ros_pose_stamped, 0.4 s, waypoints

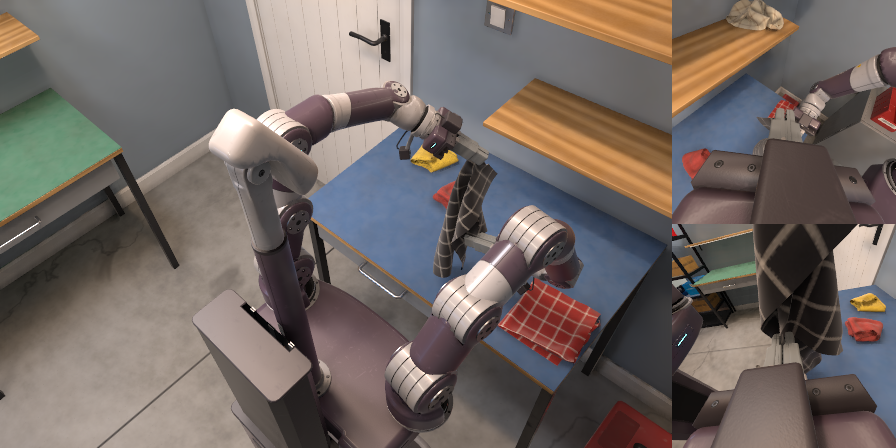R 437 -35 1014, -6 96 -27, 100 6 0, 6. L 473 -4 1235, 41 -75 -52, -88 -48 0, 2. Base. Camera -302 -460 2066, 41 51 -76, 71 -70 -9
right_pose: {position: {x: 0.4369, y: -0.0349, z: 1.0142}, orientation: {x: -0.548, y: -0.581, z: -0.412, w: 0.439}}
right_gripper: {position: 0.0056}
left_pose: {position: {x: 0.4726, y: -0.0044, z: 1.2354}, orientation: {x: 0.751, y: -0.444, z: 0.419, w: 0.250}}
left_gripper: {position: 0.0018}
base: {forward: 0.0000, left: 0.0000, turn_left: 0.000}

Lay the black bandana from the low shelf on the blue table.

right_pose: {position: {x: 0.4568, y: -0.1567, z: 1.0965}, orientation: {x: -0.593, y: -0.563, z: -0.419, w: 0.395}}
right_gripper: {position: 0.0000}
left_pose: {position: {x: 0.4726, y: -0.0046, z: 1.2354}, orientation: {x: 0.751, y: -0.445, z: 0.419, w: 0.250}}
left_gripper: {position: 0.0000}
